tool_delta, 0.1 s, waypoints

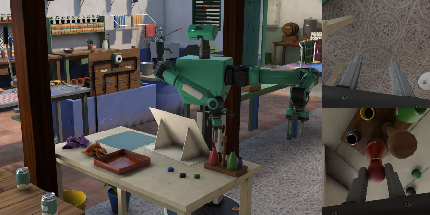R 290 716 2186, 0 100 1, 12 1 -99, 28. L 714 658 2120, 0 100 1, 82 0 -58, 44. Base. Camera 887, 0 24 97, 100 1 0

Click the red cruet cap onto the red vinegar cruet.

R500500520500500500473 L500500500500500498500
